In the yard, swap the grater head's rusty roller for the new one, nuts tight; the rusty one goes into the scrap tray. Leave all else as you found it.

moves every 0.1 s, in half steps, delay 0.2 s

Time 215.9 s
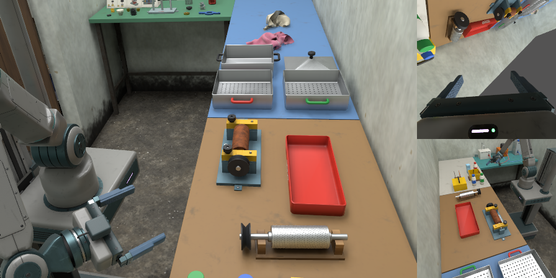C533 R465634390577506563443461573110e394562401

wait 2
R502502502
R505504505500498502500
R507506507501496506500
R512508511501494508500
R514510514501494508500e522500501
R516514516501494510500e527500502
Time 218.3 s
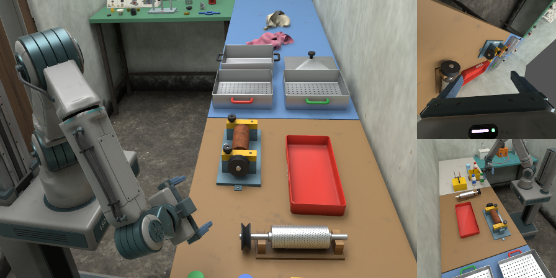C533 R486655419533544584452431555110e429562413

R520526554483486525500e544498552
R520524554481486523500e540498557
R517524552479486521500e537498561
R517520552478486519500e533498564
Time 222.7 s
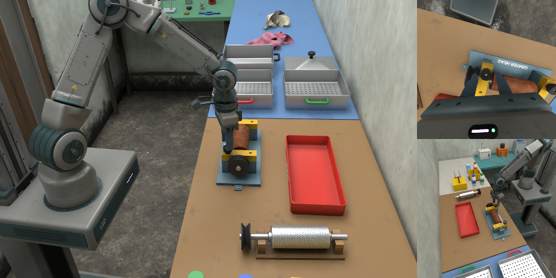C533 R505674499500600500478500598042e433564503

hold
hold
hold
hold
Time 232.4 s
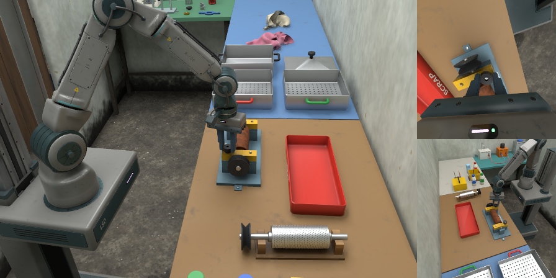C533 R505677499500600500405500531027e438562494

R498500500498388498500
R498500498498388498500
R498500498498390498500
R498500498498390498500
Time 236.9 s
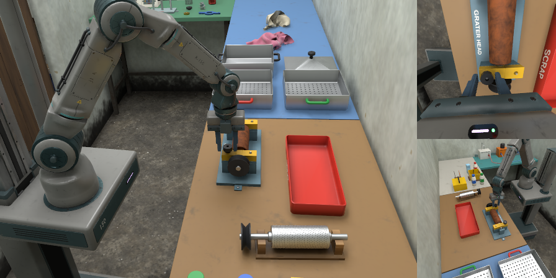C533 R505677499500600500599500484038e447559468

R498500500502610500500e485498534
R500500498500610500500
R500498500500610500500
R500500500502612500500
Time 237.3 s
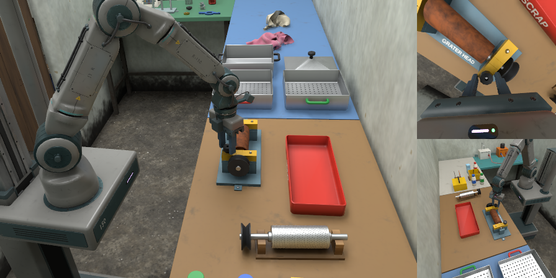C533 R505677499500600500554500416038e444559475

R500500500502612500500
R500500500502610500500
R500500500500610500500
R500500498500610500500
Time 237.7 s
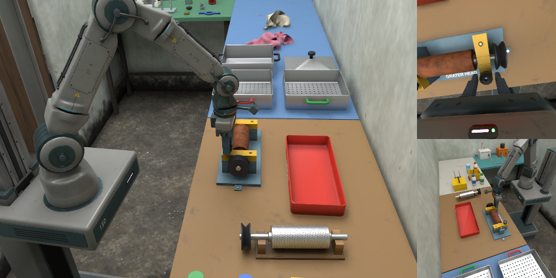C533 R505677499500600500473500404038e442559481

R500500500502610500500
R500500500502610500500
R500498500502612500500
R500500500500612500500
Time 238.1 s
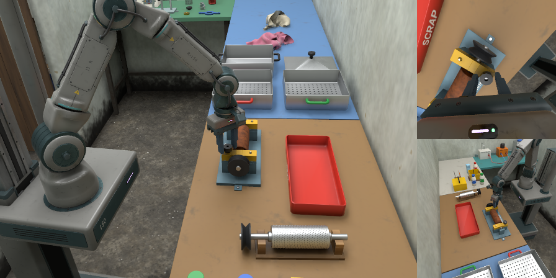C533 R505677499500600500411500455038e440560488

R498500500500610500500
R500500500502610500500
R500500500502610500500
R500500500500610500500
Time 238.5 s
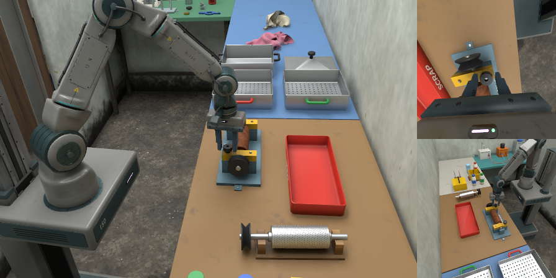C533 R505677499500600500407500537038e437562495

R500498500500586498500
R498500500500542500500
R500500498500510500500
hold
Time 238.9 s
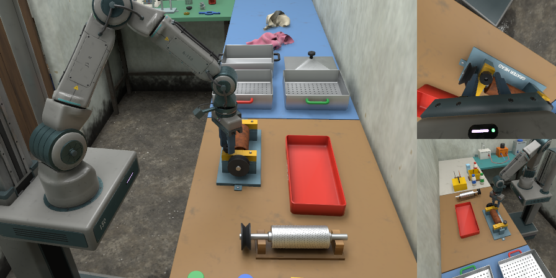C533 R505677499500600500458500591038e435564502

hold
R500500500500500500461
R500500500
hold
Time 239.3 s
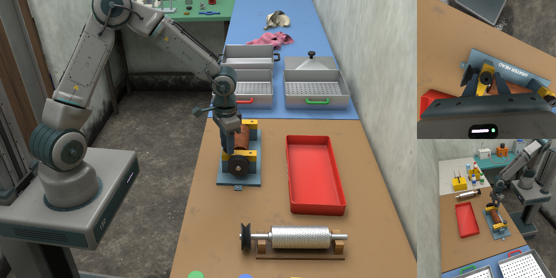C533 R505677499500600500463500593038e435564502

hold
R500500500500474500500
R500500500500430500500
R500500500498400500500
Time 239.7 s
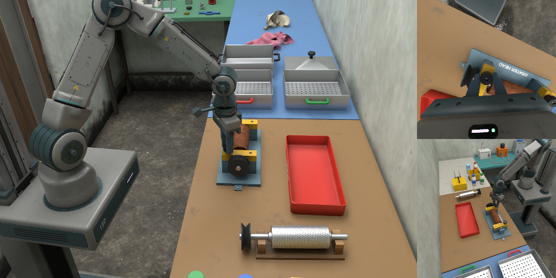C533 R505677499500600500463500593027e435564502

R500500500498390500500
R500500500498388500500
R498500500498388500500
R498500500498390500500
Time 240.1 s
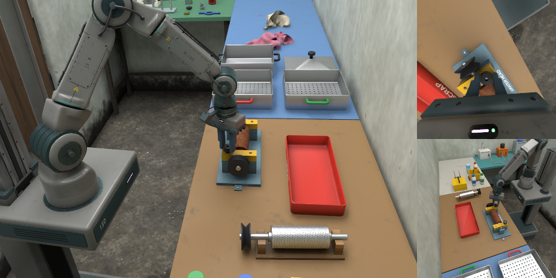C533 R505677499500600500414500551027e437562495

R498500500498390498500e507494477
R498500500498388498500
R498500500498388498500
R498500498498390498500
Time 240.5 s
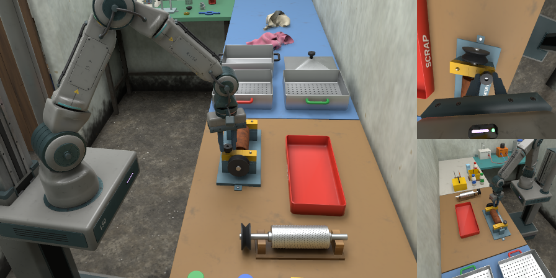C533 R505676499500600501405500470028e439560488

R498502498498390498500
R498502498498388498500
R498502498498388500500
R498502498498390500500
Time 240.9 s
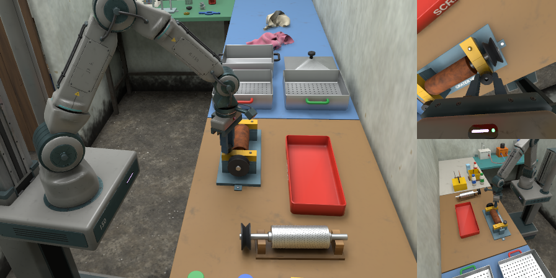C533 R505676499500600500458500409028e442559482

R498502498498390498500
R498502498498388498500
R498502498496388499500
R498502498496390499500
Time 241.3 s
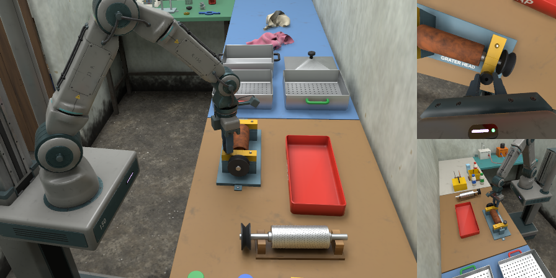C533 R505676499500600501540501408028e444559475

R498502498498390498500
R498502498496390499500
R498502498496388499500
R498502498498388498500e507504479
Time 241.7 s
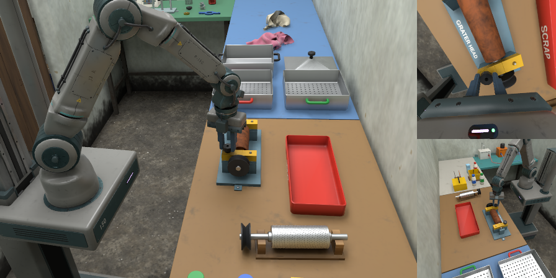C533 R505676499500600501595501468027e447559469

R498502498498390498500
R498502498498390498500
R500502498498388498500
R500502498498388498500
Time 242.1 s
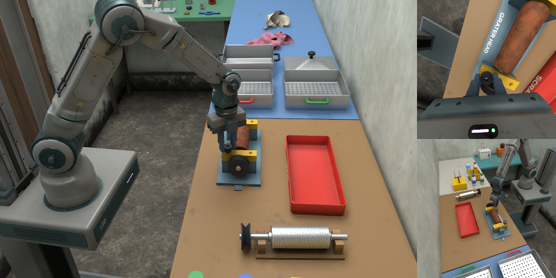C533 R505676499499600500587500549027e449560463

R500502498500390498500
R500502498500390498500
R500502498498390498500
R500502498500414498500
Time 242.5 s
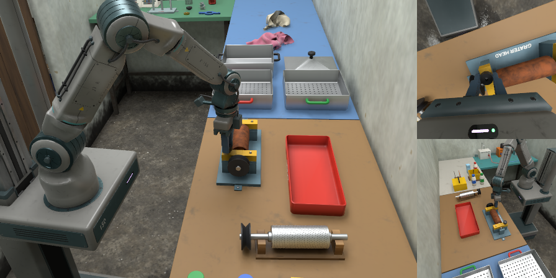C533 R505676499500600500521500598027e452562456

R500502498500458498500
hold
hold
R500502498500500500511
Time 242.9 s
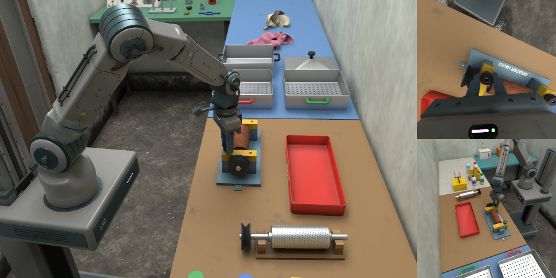C533 R505676499500600500462500593027e454564450

hold
R500502500
hold
R500500500500508498500
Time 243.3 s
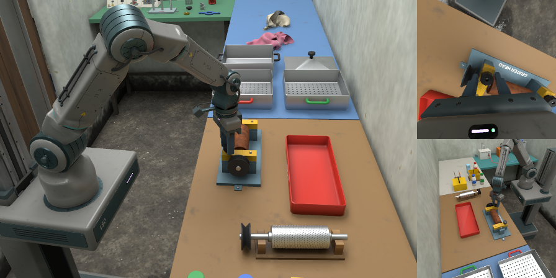C533 R505676499499600500462500592038e455565450

R500500500500548498500
R498498500500588500500
R498498500500608500500
R500500500502612500500
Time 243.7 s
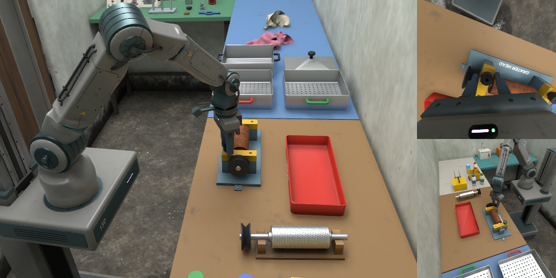C533 R505676499500600500476500597038e454564452

R502500500502610500500
R500500500500610500500
R500498500500612500500
R500498500502612500500
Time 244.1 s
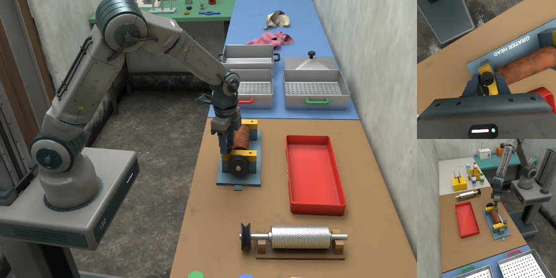C533 R505676499500600500555500584038e451561459

R500500500502610500500
R500500500500610500500
R500500500500610500500
R500500500502610500500
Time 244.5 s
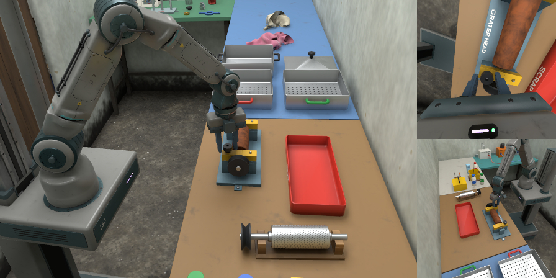C533 R505676499500600500599500515038e448560466

R500500498502610500500e487498534
R500500500502612500500
R500498502502612500500
R500498498500610502500
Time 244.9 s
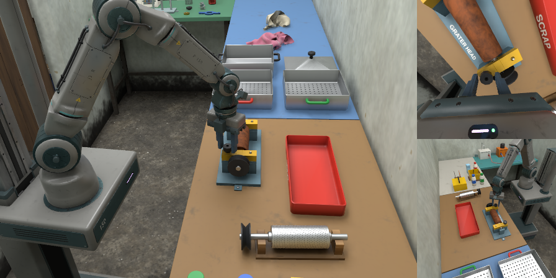C533 R505676499500600500578500437038e445559472

R500500498500610502500
R500500500502610500500
R500500500502610498500
R500500500500610500500
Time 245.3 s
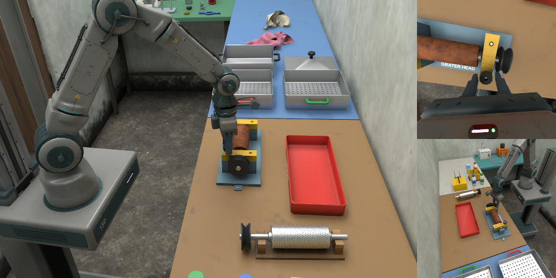C533 R505676499500600500505500400038e443559479

R498500500500610500500
R500500500502612500500
R500500500502612500500
R500500500502610500500
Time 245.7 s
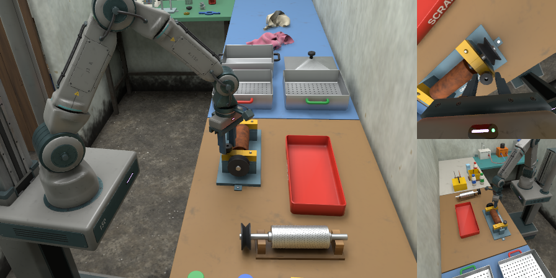C533 R505676499500600500429500429038e440559485

R500500500500610500500
R498500498500610500500
R500500500502610500500
R500500500502610500500
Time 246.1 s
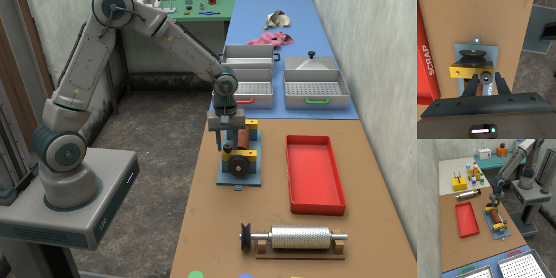C533 R505676499500600500400500506038e438561491

R500500500500612500500e486514544
R500500500500604500500
R500498502500564498500
R500498498500522498500
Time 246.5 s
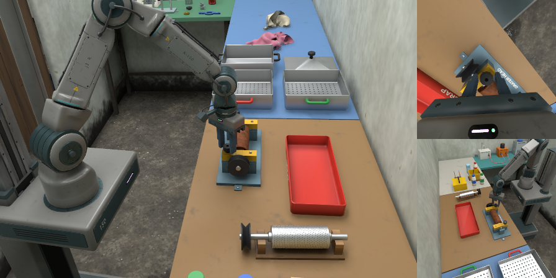C533 R505676499500600500438500578038e436563499

R500500498
hold
hold
hold
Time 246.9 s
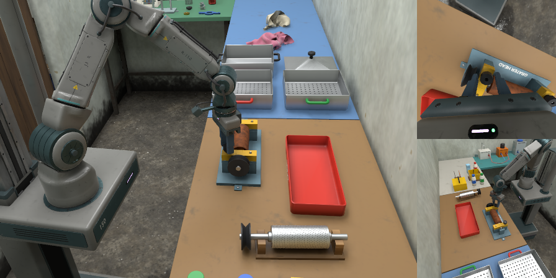C533 R505676499500600500463500593038e434564502

R500500498500500500461
hold
R500500500
hold
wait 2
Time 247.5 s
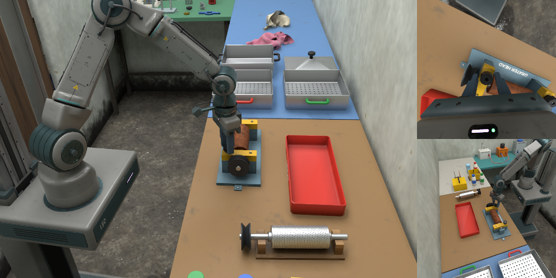C533 R505676499500600500462500593038e435564502

hold
hold
R500500500500474500500
R500500500500430502500
R500500500500400502500
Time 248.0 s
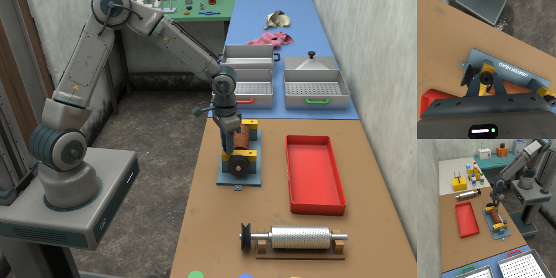C533 R505676499500600500460500592028e435564502

R500500500498390500500
R500500500498390500500
R498500500498390500500
R498500500498390500500
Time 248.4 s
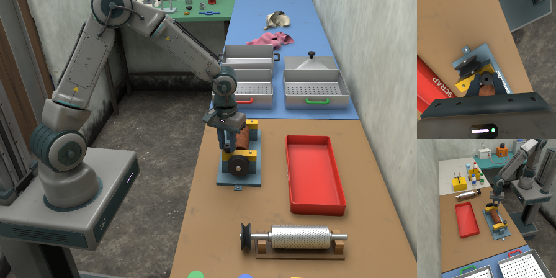C533 R505676499500600501409500541028e437562495

R498500500496388501500
R498500498496388499500
R498500498498390498500
R498500498498390500500
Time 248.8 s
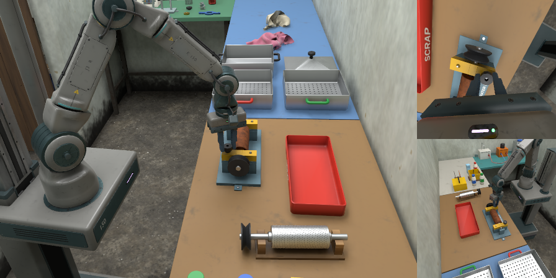C533 R505676499500600500408500460028e439560488

R498500498498388500500
R498500498498388500500
R498502498498390498500
R498502498498390498500
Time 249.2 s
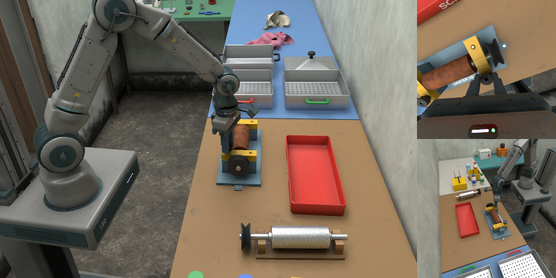C533 R505676499500600501469501405028e442559481

R498502498498388498500
R498502498498388500500e507500481
R498502498496390501500
R498502498496390499500
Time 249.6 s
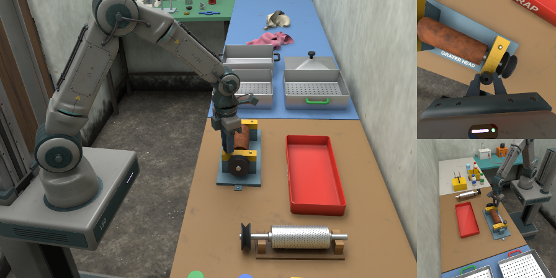C533 R505676499500600501550501413027e444559475

R497502496498388498500
R497502496498388498500
R497502496498390498500
R497500496498390498500
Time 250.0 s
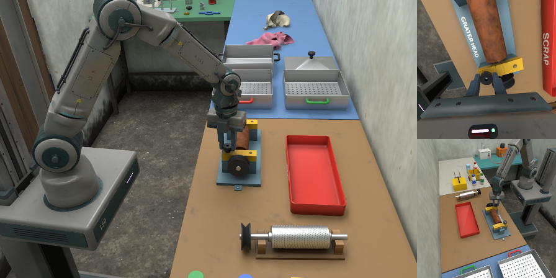C533 R505676499499600501598501479027e446559469

R497500496498390498500
R497498496497388496500
R499496496499388496500
R500496498500390498500
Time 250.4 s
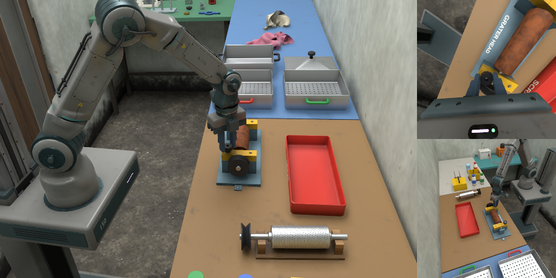C533 R505676499499600500581501558027e449560463

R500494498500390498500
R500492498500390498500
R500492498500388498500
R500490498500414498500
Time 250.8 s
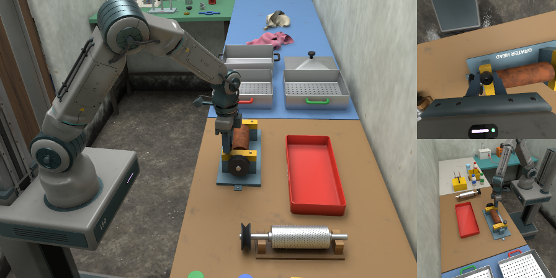C533 R505676499499600500511500599027e452562456

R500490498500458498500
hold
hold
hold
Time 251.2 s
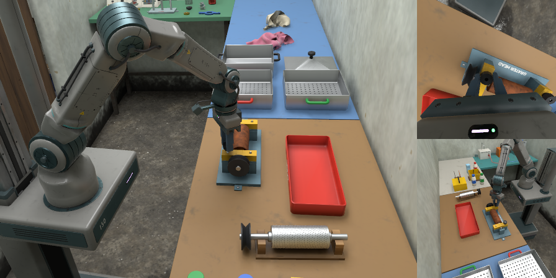C533 R505674499500600500462500592028e453564450

hold
R504482499500510500500
R514468500500526500500
R536474499500556500500
